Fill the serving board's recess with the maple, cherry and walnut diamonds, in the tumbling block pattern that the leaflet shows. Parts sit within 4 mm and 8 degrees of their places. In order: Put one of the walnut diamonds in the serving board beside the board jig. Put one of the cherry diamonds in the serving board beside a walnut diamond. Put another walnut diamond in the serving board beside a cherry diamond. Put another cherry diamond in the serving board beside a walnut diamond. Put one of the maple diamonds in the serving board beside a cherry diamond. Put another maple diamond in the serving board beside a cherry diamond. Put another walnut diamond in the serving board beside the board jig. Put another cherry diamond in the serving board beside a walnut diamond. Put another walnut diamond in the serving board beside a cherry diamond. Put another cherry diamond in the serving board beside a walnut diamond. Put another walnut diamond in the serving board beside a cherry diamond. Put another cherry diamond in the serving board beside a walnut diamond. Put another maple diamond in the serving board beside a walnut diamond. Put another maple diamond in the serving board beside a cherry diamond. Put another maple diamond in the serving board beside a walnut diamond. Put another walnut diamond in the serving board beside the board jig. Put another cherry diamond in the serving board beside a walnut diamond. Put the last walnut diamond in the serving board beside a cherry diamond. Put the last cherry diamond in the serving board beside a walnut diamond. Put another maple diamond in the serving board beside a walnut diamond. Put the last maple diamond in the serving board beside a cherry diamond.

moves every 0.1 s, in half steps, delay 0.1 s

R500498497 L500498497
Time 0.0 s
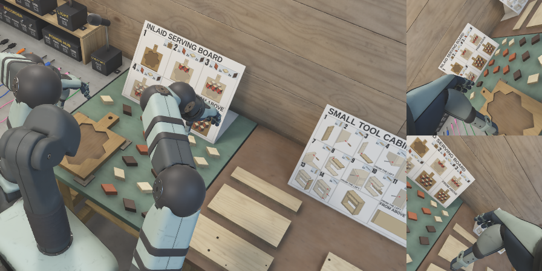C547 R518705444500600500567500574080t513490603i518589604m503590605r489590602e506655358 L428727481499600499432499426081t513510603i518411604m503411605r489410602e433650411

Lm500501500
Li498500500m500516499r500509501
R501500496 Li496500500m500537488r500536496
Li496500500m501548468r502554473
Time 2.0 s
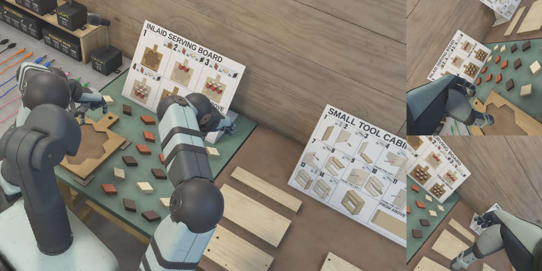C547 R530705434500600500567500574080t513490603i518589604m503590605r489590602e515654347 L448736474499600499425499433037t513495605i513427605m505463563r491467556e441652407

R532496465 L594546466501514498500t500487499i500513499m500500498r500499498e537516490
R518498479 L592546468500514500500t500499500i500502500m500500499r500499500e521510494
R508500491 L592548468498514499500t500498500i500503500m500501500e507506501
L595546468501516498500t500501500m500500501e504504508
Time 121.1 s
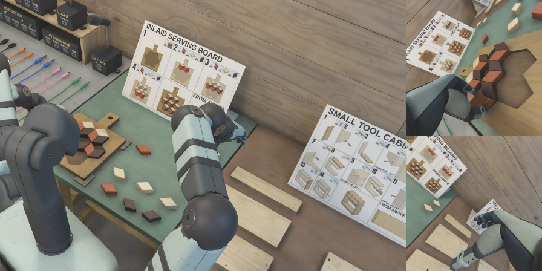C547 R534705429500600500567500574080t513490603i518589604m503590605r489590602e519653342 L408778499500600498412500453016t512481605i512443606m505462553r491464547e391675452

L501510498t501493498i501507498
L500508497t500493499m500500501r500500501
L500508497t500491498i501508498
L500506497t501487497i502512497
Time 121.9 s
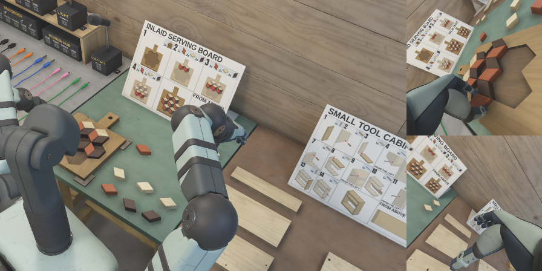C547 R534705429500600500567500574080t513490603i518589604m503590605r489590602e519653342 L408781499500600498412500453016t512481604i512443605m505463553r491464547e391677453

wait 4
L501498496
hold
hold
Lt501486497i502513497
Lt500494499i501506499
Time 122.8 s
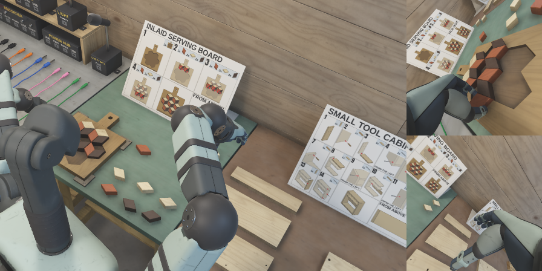C547 R534705429500600500567500574080t513490603i518589604m503590605r489590602e519653342 L408781499500600498412500453016t512481604i512443605m505463553r491464547e391677453

Lt500501500i500500499
Li500499500
Lt500501500
Li500499500
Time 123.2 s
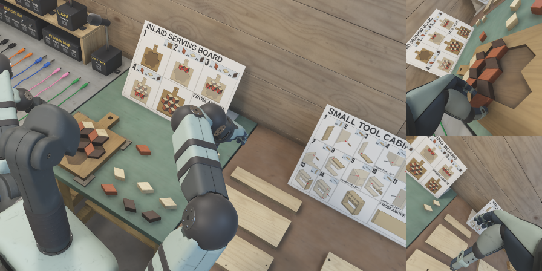C547 R534705429500600500567500574080t513490603i518589604m503590605r489590602e519653342 L408781499500600498412500453018t512482604i512441605m505463553r491464547e391677453

Lt500502500i500499500
Lt500505500i500494500m500500502r500501501
Li500495500m500501505r500501504
Lt500502500m500500505r500502505
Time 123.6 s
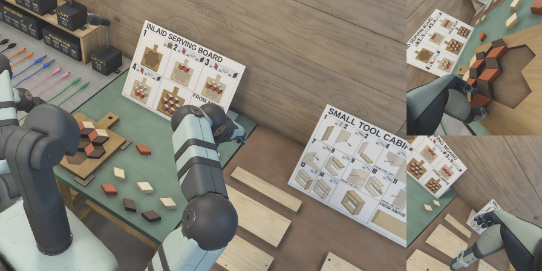C547 R534705429500600500567500574080t513490603i518589604m503590605r489590602e519653342 L408781499500600498412500453024t512486604i512436605m505463554r491465548e391677453

Lm500500505r500502505
Lm500500505r500501505
hold
Lm500500503
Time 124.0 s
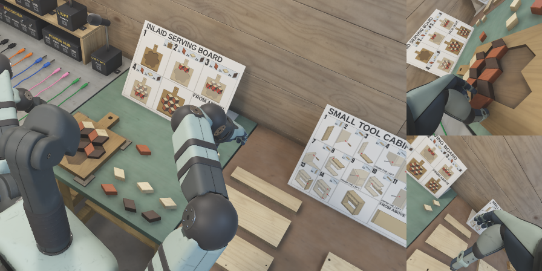C547 R534705429500600500567500574080t513490603i518589604m503590605r489590602e519653342 L408781499500600498412500453024t512486604i512435605m505463561r491466554e391677453

hold
Lm500500501
L500484497
L501464496
L527456496
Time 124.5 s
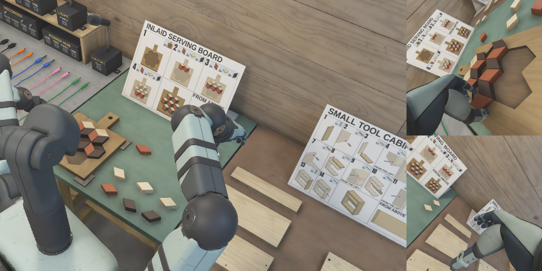C547 R534705429500600500567500574080t513490603i518589604m503590605r489590602e519653342 L408778499500600498412500453024t512486604i512435605m505463562r491466555e392675452

L560458493500502500500
L589472494500504500500
L605488494
L610500493500502500500
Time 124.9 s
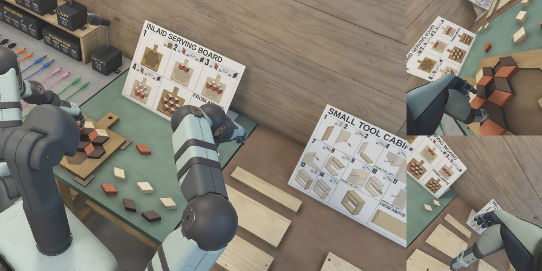C547 R534705429500600500567500574080t513490603i518589604m503590605r489590602e519653342 L424772498500600499411500454024t512486604i512435605m505463562r491466555e401669450

L612502495500502500500
L610500493501504498500
L611498492
L611498492500502500500
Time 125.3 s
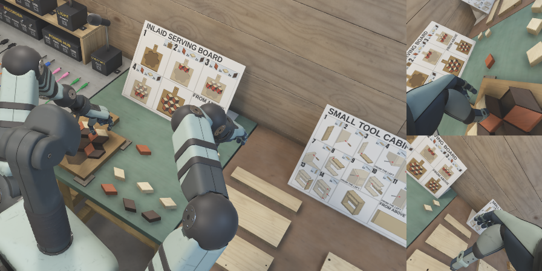C547 R534705429500600500567500574080t513490603i518589604m503590605r489590602e519653342 L448773497500600499410500456024t512486604i512435605m505463562r491466555e415669450

L611500492500502500500
L613500493500504500500
L611500492
L610500493503502500500
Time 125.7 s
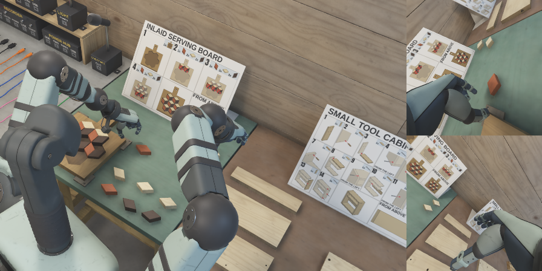C547 R534705429500600500567500574080t513490603i518589604m503590605r489590602e519653342 L472773496500600499409499458024t512486604i512435605m505463562r491466555e429671449

L610500493503504500500
L610498493
L611498492500502500500
L611500492500502500500
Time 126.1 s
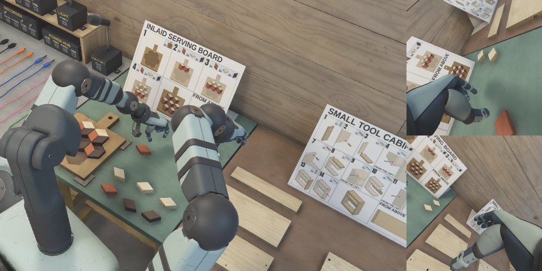C547 R534705429500600500567500574080t513490603i518589604m503590605r489590602e519653342 L495773495499600499409499459024t512486604i512435605m505463562r491466555e442675447

L610500493501504498500
L610500493
L609500492500502500500
L606500492500502500500
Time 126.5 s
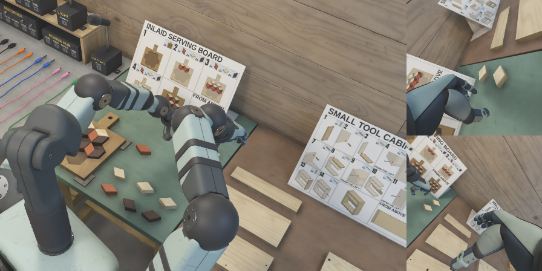C547 R534705429500600500567500574080t513490603i518589604m503590605r489590602e519653342 L519773494499600499408499461024t512486604i512435605m505463562r491466555e454684445

L605500494501504498500
L586498494
L562498495
L534498497
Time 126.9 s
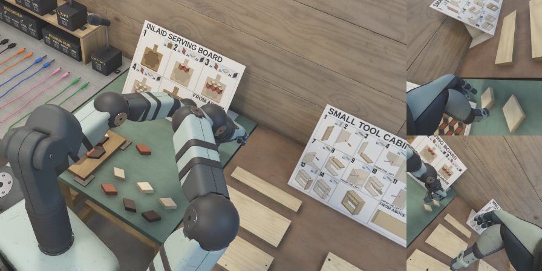C547 R535705429500600500567500574080t513490603i518589604m503590605r489590602e519653342 L537773493500600499407499462024t512486604i512435605m505463562r491466555e462696444

hold
hold
hold
hold
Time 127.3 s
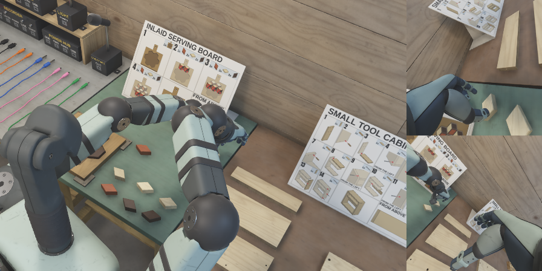C547 R534705429500600500567500574080t513490603i518589604m503590605r489590602e519653342 L539773493500600500407500462024t512486604i512435605m505463562r491466555e463698444

L498498499
L498500499
L497510500
L496522502
L495534503500498500500
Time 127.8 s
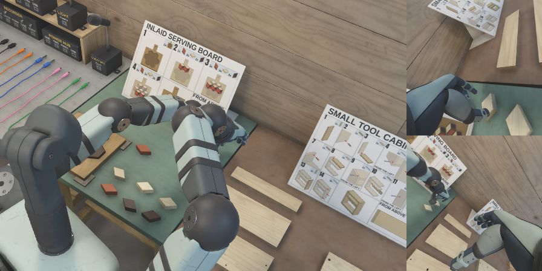C547 R534705429500600500567500574080t513490603i518589604m503590605r489590602e519653342 L539776493500600500407500462024t512486604i512435605m505463562r491466555e463700444

L495536503
L496532499
L497522497
L498512499
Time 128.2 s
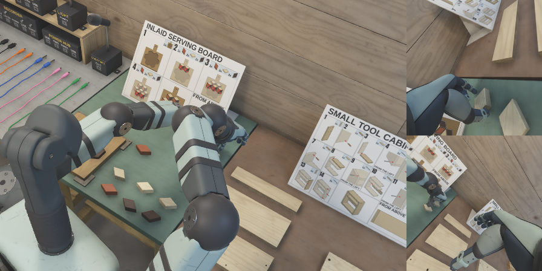C547 R534705429500600500567500574080t513490603i518589604m503590605r489590602e519653342 L538783494500600500408500461024t512486604i512435605m505463562r491466555e464704445

L498502499
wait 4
L497498497
hold
hold
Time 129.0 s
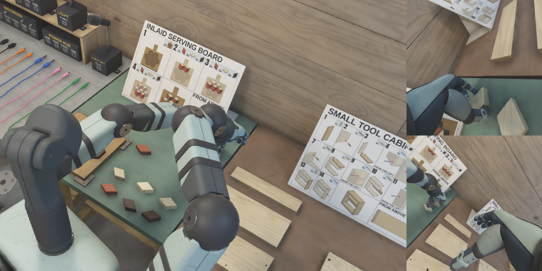C547 R534705429500600500567500574080t513490603i518589604m503590605r489590602e519653342 L538783494500600500408500462024t512486604i512435605m505463562r491466555e464705445

Li501501500
Lt501496500i501504500
Lt500495500i500505500
L497498497i500505500
Lt500496500i500505500
Lt500496500
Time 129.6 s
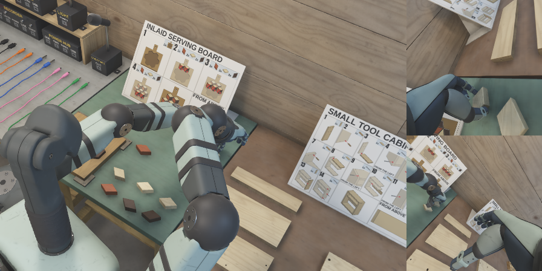C547 R534705429500600500567500574080t513490603i518589604m503590605r489590602e519653342 L538783494500600500408500461018t512482604i513440605m505463562r491466555e464705445

Li500504499
Lt501491498i501509498m500500498r500500498
Lt501487496i502514496m500500497
L498486499r500500497
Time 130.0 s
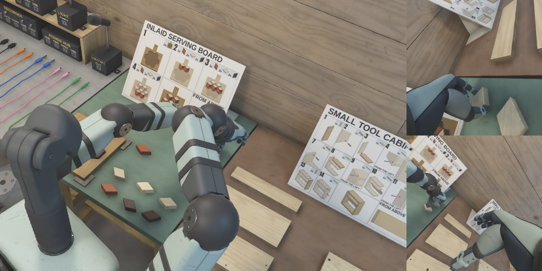C547 R534705429500600500567500574080t513490603i518589604m503590605r489590602e519653342 L538783494500600500408500461015t513480604i513441605m505463561r491466554e464704445

L497468497t501486496i502515496m500500497
L483450496502498501500t501486497m500500497r500500498
L463440495502498504500r500500498
L434450492500498506500m500500497r500500498
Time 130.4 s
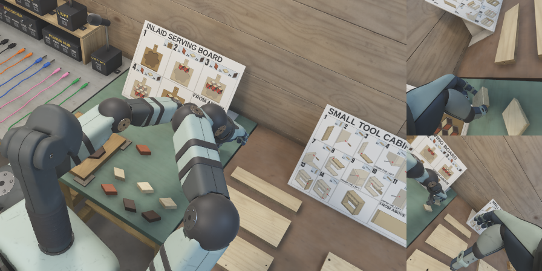C547 R534705429500600500567500574080t513490603i518589604m503590605r489590602e519653342 L535775494499600500408499461015t512480604i513442605m505463557r491466551e462695444

L410476489500498506500
L397494489500496506500i501514497m500500498r500499498
L394498492500496506500m500500498r500499498
L396498491500498506500
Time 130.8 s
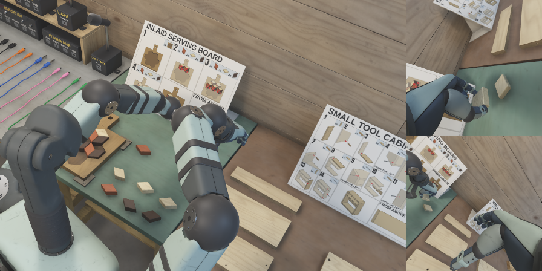C547 R534705429500600500567500574080t513490603i518589604m503590605r489590602e519653342 L514772492495600501409496459015t512480604i512442605m505463555r491465549e454680442

L394498489499498507500
L394498489499496507500t501488497i502513496m500499499r500499499
L394496489i502512497m500499499
L394498489500498506500t501489498i502511497r500499499
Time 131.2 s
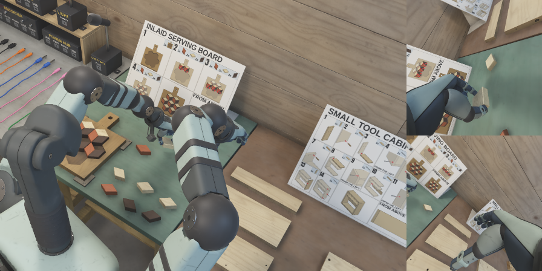C547 R534705429500600500567500574080t513490603i518589604m503590605r489590602e519653342 L492772491491600501410493457015t512480604i512442605m505462553r491464548e444671441

L397498489499498507500t501488497i502512497
L397498489499496507500t501487497i502513497
L397498489500496506500t501486497
L397498489500496506500
